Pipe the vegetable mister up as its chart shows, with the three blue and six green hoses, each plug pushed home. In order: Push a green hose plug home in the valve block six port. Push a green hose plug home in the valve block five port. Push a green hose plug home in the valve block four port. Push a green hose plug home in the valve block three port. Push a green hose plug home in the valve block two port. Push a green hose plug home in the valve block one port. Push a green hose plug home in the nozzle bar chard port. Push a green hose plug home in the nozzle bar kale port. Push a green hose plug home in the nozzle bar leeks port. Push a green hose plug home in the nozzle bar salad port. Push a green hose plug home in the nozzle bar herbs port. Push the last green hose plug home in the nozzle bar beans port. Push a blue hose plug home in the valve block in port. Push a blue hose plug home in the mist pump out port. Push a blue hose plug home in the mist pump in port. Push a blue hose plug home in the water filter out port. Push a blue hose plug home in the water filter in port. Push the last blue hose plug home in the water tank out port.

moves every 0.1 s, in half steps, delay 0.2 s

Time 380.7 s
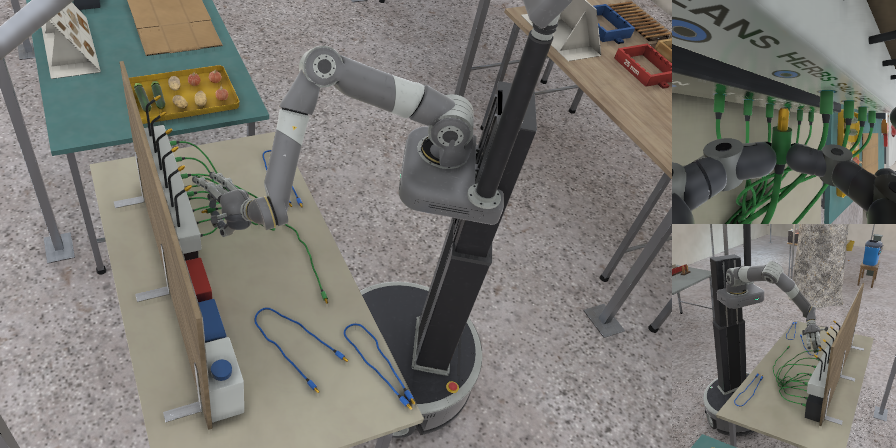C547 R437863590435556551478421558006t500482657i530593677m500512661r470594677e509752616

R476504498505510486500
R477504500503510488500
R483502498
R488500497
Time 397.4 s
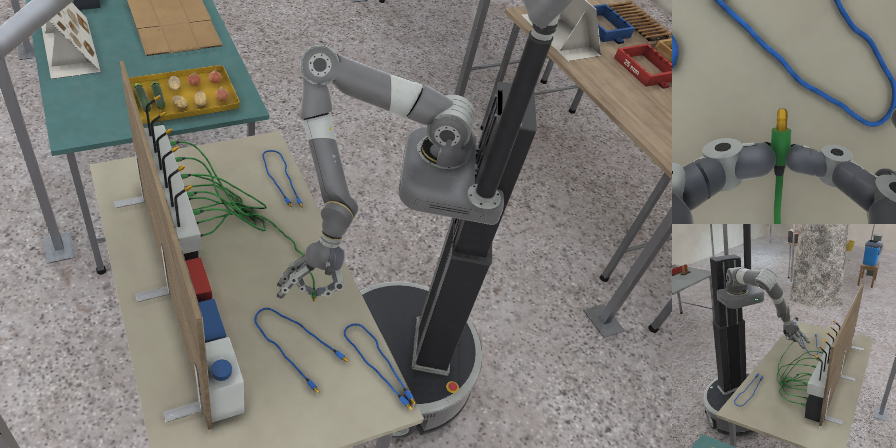C547 R513897544478591466402479507006t500481657i530594676m500511660r470594676e508759629

R453426514496534511500t500518489m500472480
R453426514497534512500t500520488m500471479
R453426511499534511500
R452426509499534511500e523440485
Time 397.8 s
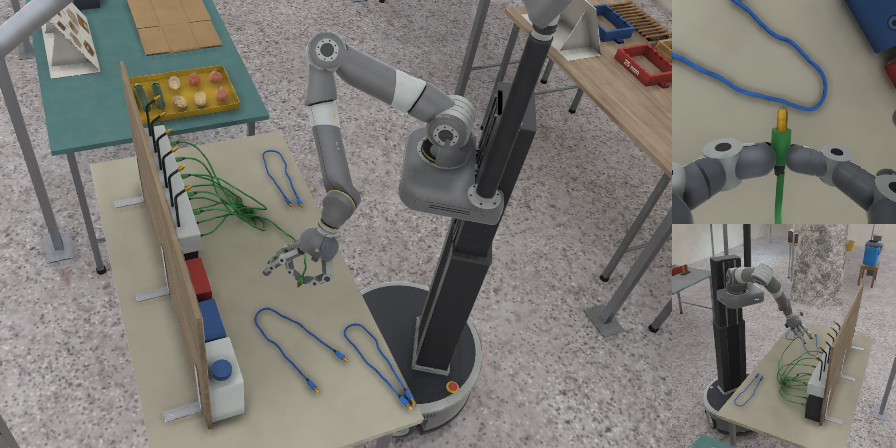C547 R503882546463588470409473533006t500482657i530595676m500511660r470595676e512750633

R451428512501534512500e523442477
R451428515501534512500e527442472
R449436519501534512500e527448472
R445452530504534512500e519462475
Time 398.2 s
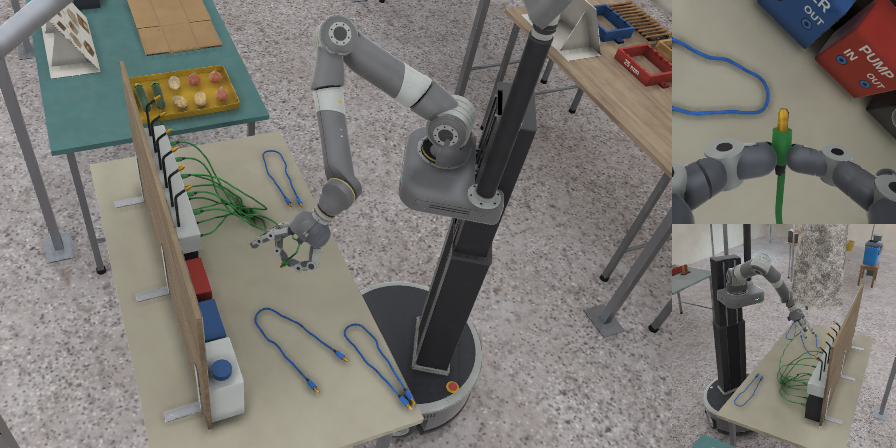C547 R492865549449584481424467555006t500482657i530595676m500512660r470594676e518737631

R438470545504534512500e511478481
R431488558504534512500e503494488
R430498563506534511500e495504486
R431502561510532510500e489510483
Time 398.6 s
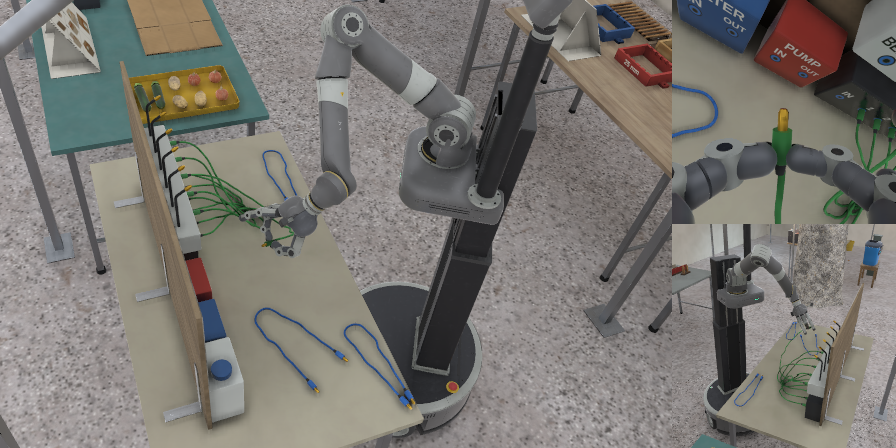C547 R480854556439579497444460572006t500482657i530595676m500512660r470594676e522728627

R434508548514526509500e481518469
R439514529523520507500e474528449
R443520514529514505500
R446524501534508504500
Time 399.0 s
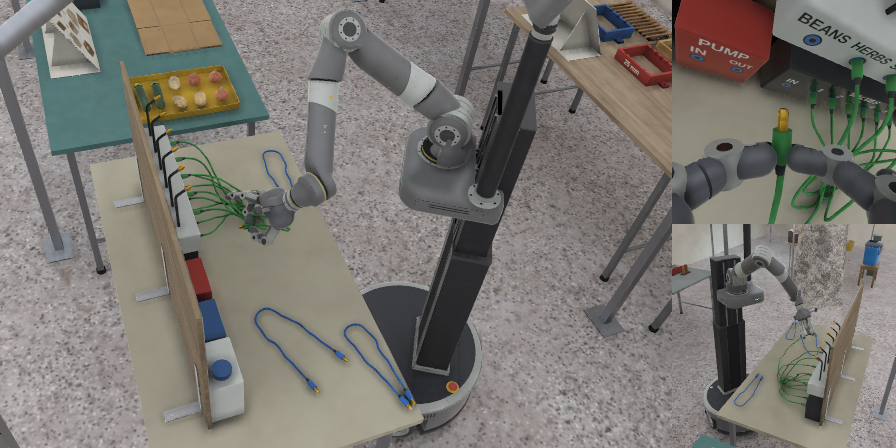C547 R464855569435574517465452580006t500482657i530595676m500512660r470594676e520730623

R448526497536506505500
R449526499536508505500
R458524497529506505500e477558434
R470516497521504504500e484546457
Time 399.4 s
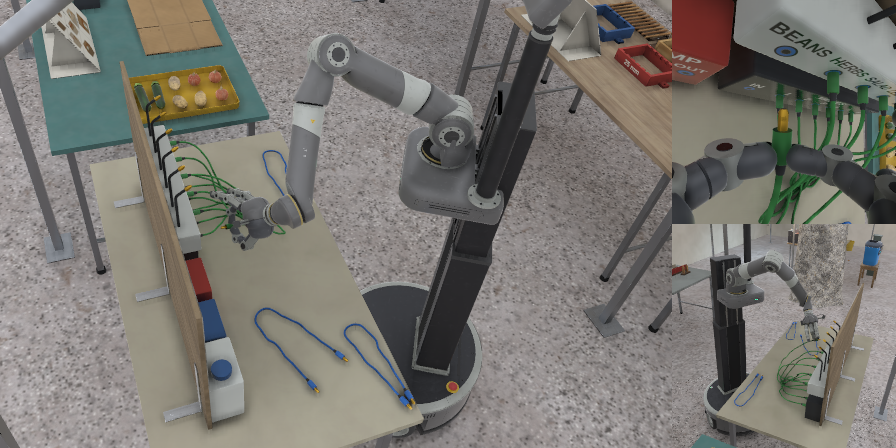C547 R452859572435565539473433569006t500482657i530595676m500512660r470594676e514740608

R486510501514502502500
R496504498t500518488i500499500m500472481
Rt500516490m500474484r500499500
R500500500t500513492i500495502m500479488r500495502
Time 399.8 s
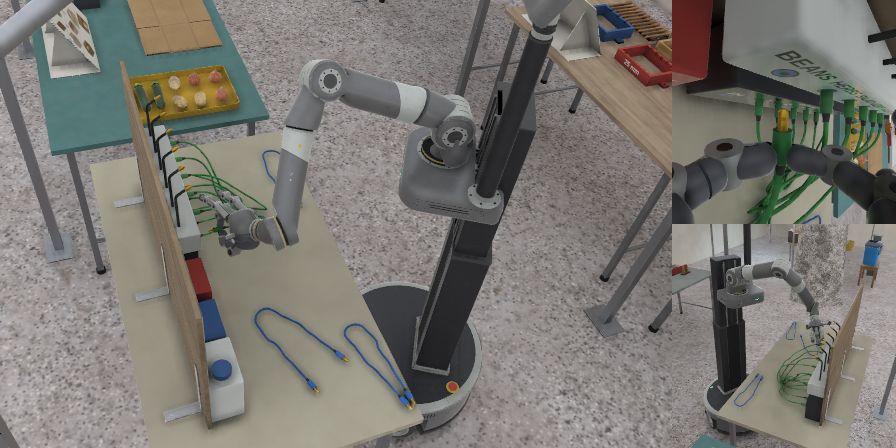C547 R445863572435556552478421558006t500482657i530595676m500512660r470594676e510749597

Rt500510494m500484492
R496500501500502497500t500509494i500498501m500485492r500499501
R484502499502508493500i500502499r500502499
R477504500504512492500
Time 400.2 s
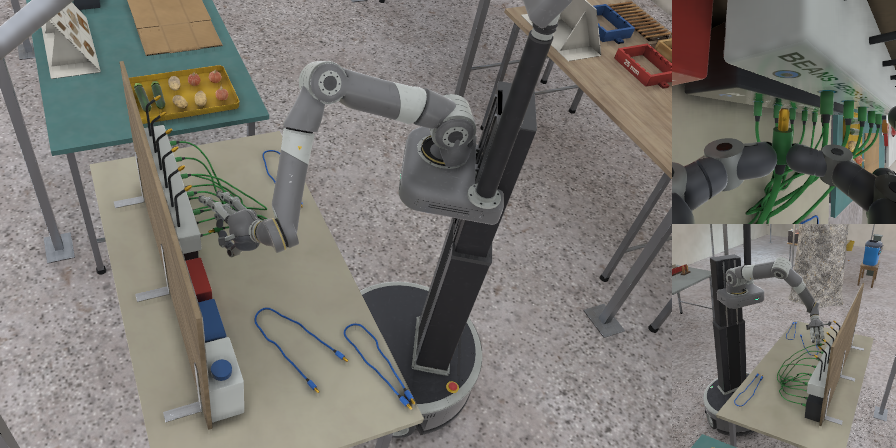C547 R445863572435556552478421557006t500482657i530591678m500512661r470591678e510749597

R476506498503512490500
R479504499502508493500
R484500499502504496500
R490500497
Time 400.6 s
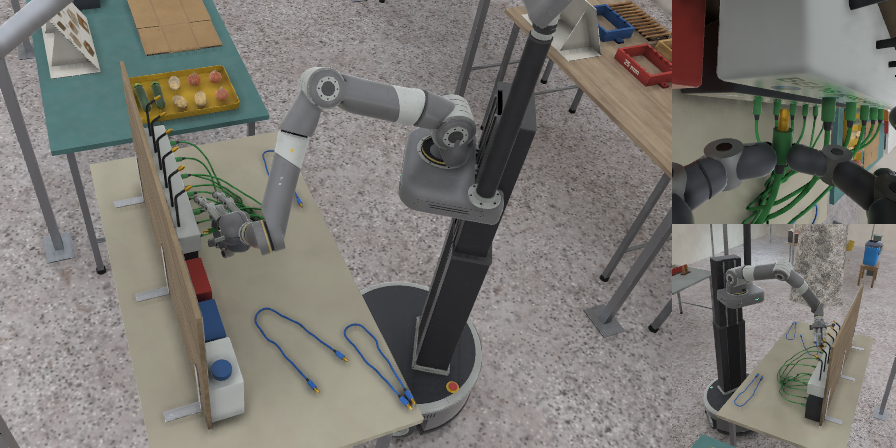C547 R440864571442558557477421557006t500482657i530593677m500512661r470593677e509753595

R492500496i500501500r500501500
R493500498
R493498498
R495498496
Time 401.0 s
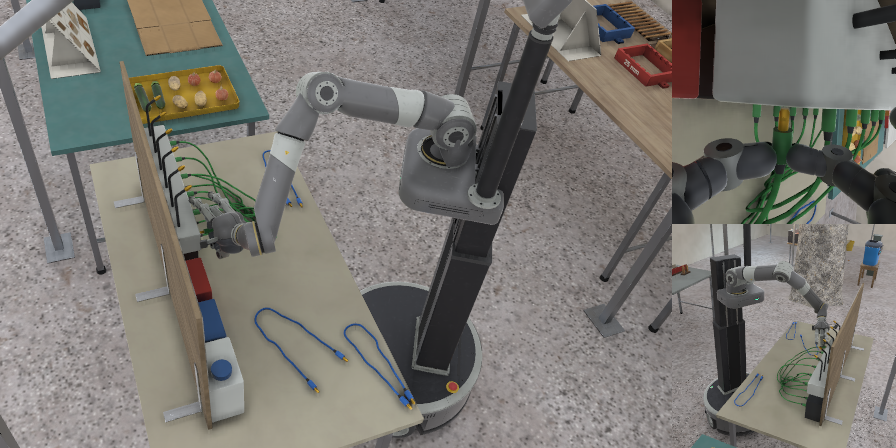C547 R438864571445559559477421557006t500482657i530593677m500512661r470593677e509755594

R496498495
R498496494
R498494494t500511493m500482489r500501500
R498494494t500513492i500501499m500479487
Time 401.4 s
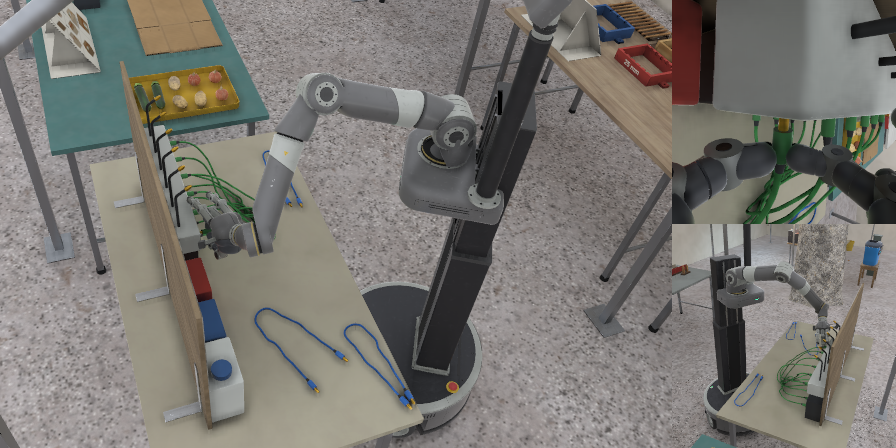C547 R437864570445559559477421557006t500482657i530594677m500512661r470594677e509756593

R497492492t500515491m500476485
R496492491t500517489m500474482
R494494492t500519488m500471479
R490496493t500519487m500470478
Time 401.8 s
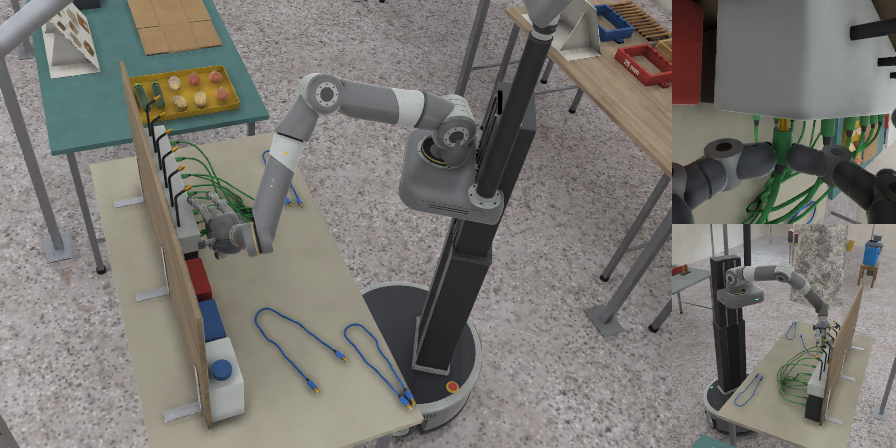C547 R437863570445559559477421557006t500482657i530594676m500512661r470595677e509755593

R486496491
Rt500519487
R488496491
hold
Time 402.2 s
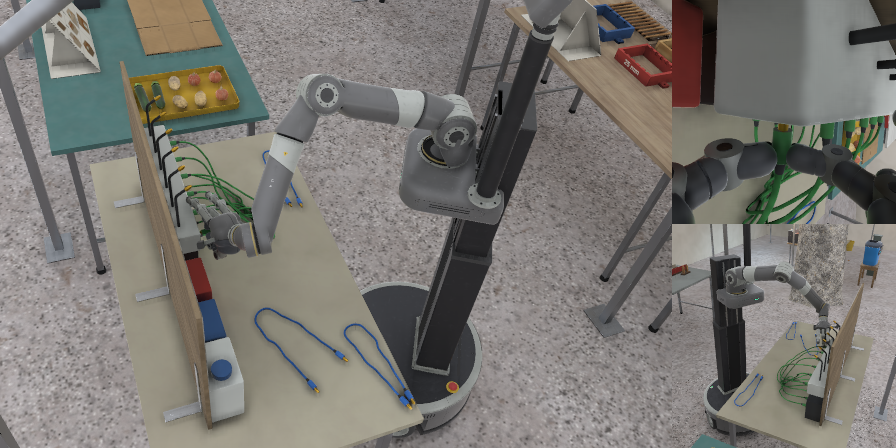C547 R436863570445559559477421557006t500482657i530595676m500512661r470595677e509756592

hold
hold
R496496495t500510494m500483490
R500496497t500499500m500499500
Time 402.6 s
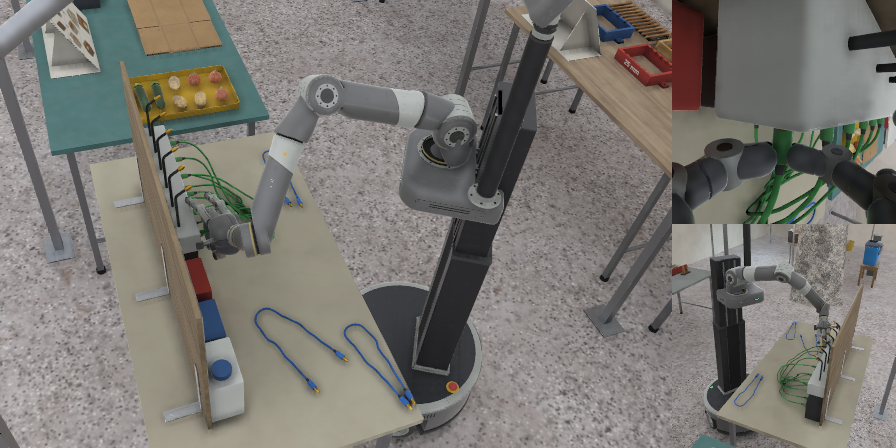C547 R436863569445559559477421557006t500482657i530595676m500512662r470595677e509756592

Rt500498500m500501500
R499498498500498503500t500497500m500503500
R497500502497488510500t500496500m500504500e499492518
R499502506492478516500t500494500i500508496m500509499r500508496
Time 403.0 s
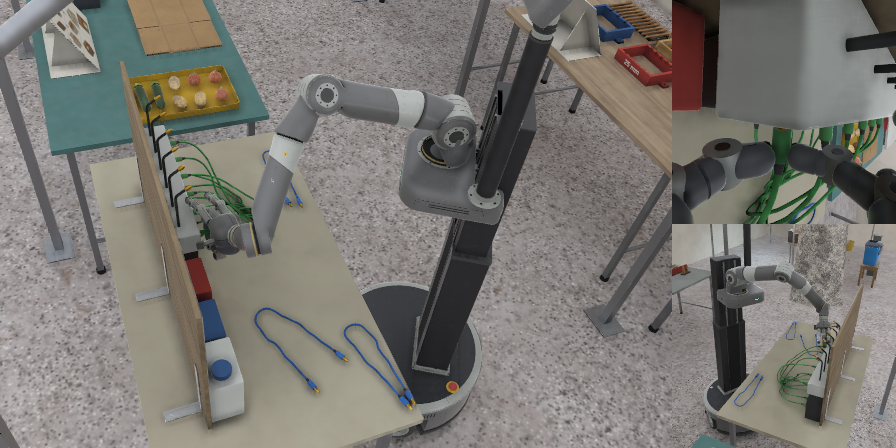C547 R436863569444559559477421557008t500481658i530595676m500513662r470595677e509756592

R500502507492474519500t500497500i500519490m500506499r500517491
R501502504492474519500t500501500i500520488m500504499r500521487
R500504503492474519500t500502500i500518488r500518487
R498502504492476519500i500512491m500500499
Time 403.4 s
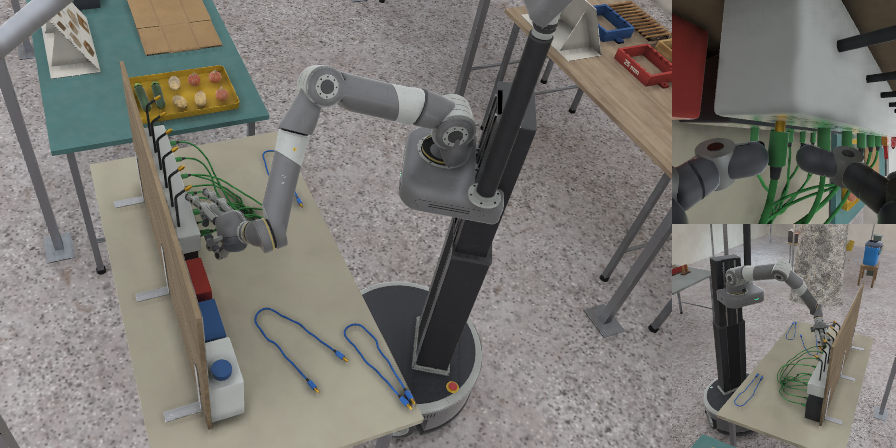C547 R435863569429553546477421557020t500476658i530608670m500520661r470607670e509753597

R501502504494484512500i500508493r500508493
Ri500504496r500508493
Ri500503498
Rm500496500r500508493
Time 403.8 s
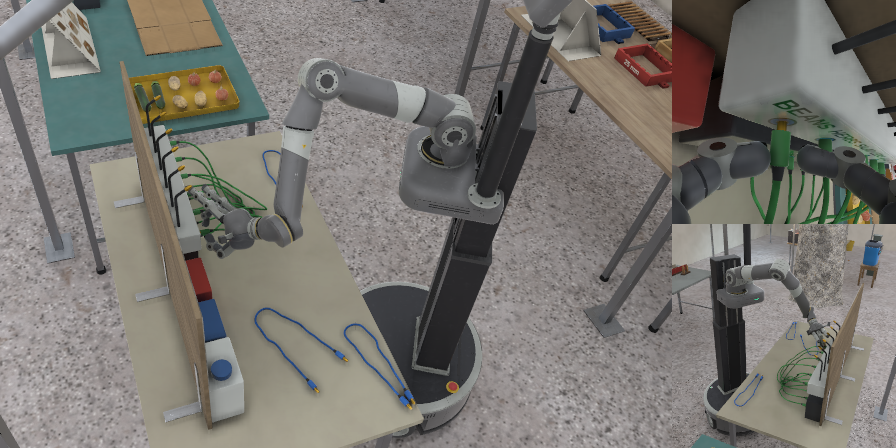C547 R435863569418547533478421558019t500478658i530622659m500520660r470616664e509751601

Rt500499500m500495500
Rm500495500
R500500500m500495500
Rm500495500
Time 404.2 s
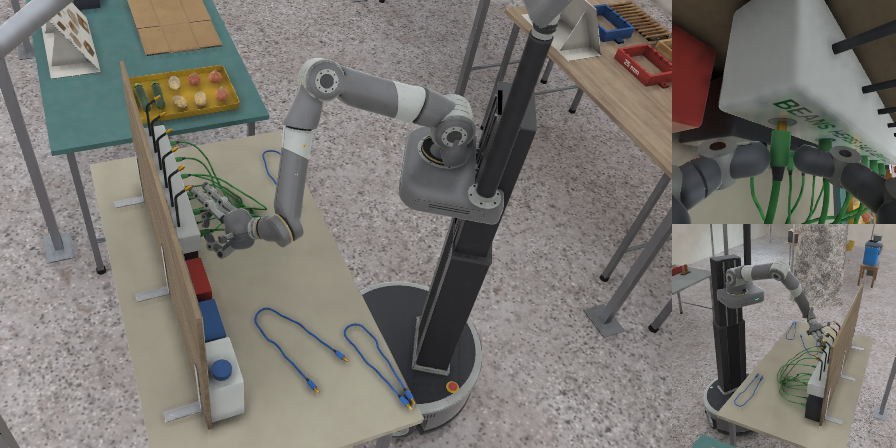C547 R435863569418547533478421558015t500477658i530625657m500516660r470621660e509751602

Rm500495500
Rt500504499m500495498r500502498
Rt500511495i500496504m500485490r500499501
Rt500518490i500493506m500476482r500496504
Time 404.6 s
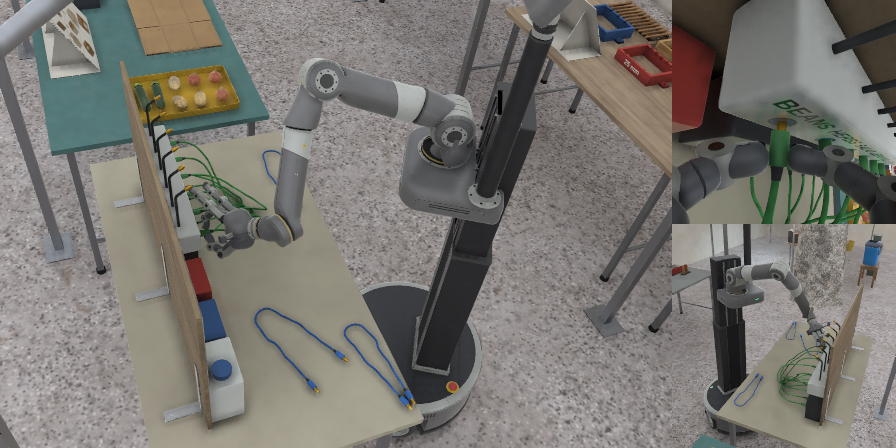C547 R435863569418547533478421557012t500477658i530625657m500512661r470622659e509751602

Rt500519489i500493506m500473480r500493506
Rt500519489i500492506m500471479r500491507
Rt500518490i500492506r500492506
Ri500492506r500494504
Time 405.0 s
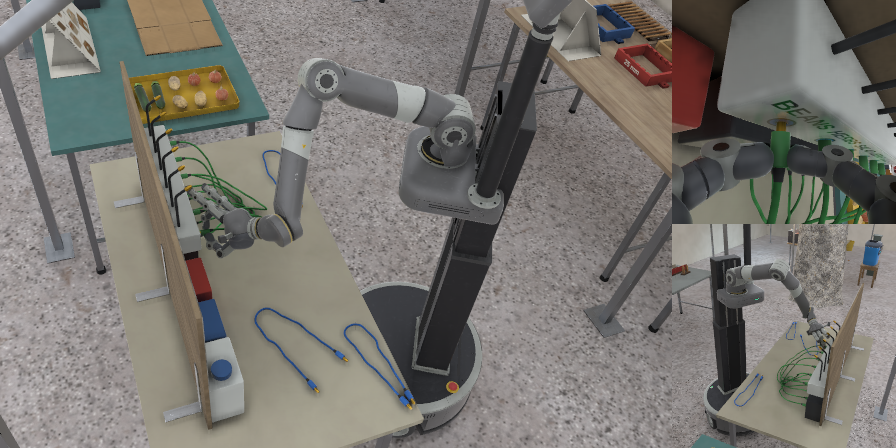C547 R435863570418547533478421558008t500480656i530618663m500511659r470617664e509751602

Ri500492505r500496503
R499500498i500492505r500496502
R496500498r500496502
R492498496i500494503
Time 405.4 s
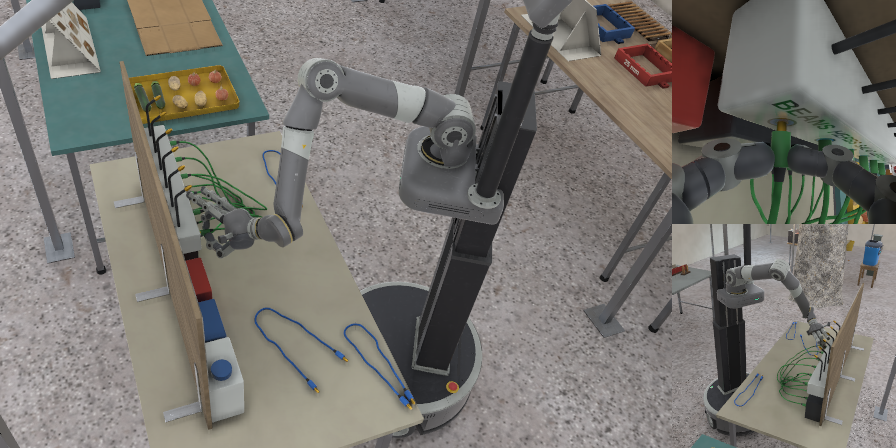C547 R435864569418547533478421558007t500481657i530608670m500512660r470609669e509751602

R490498493i500495503r500495503
R487498493i500495502r500494503
R483498491i500496502
R479498489
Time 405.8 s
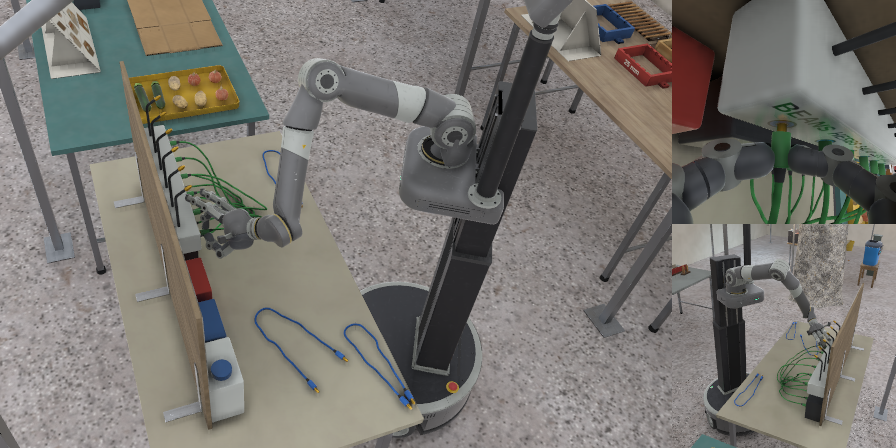C547 R434864569419548533478421558007t500481656i530601674m500512660r470604672e509751601

R476498488i500496501r500496502e497510502
R473498488
hold
hold
